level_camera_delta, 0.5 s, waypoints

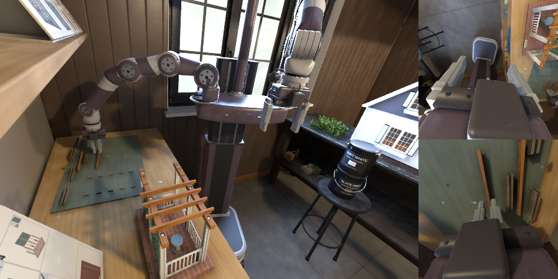R -512 547 821, 0 100 0, -92 0 -40, 14. L 239 204 525, 0 100 0, -99 0 -14, 94. Base. Camera 1448, 5 46 89, 99 -11 0

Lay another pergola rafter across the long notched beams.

R500535499500500500499 L500500500500500500500 B500500500
